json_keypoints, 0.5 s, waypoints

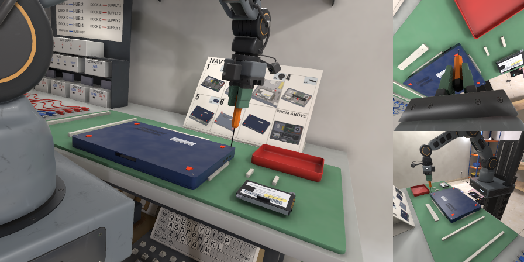R 593 4 160, 1 0 -100, -22 -97 -1, 18. Base. Camera -5 -317 257, 77 57 -27, 62 -78 12
{"arm": {"points": [592.6, 3.6, 279.6, 597.4, 22.6, 159.7, 589.0, -14.2, 159.5]}, "base": [0.0, 0.0, 0.000]}

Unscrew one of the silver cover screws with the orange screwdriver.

{"arm": {"points": [591.8, 3.9, 282.6, 601.2, 15.3, 162.7, 583.7, -7.0, 162.5]}}
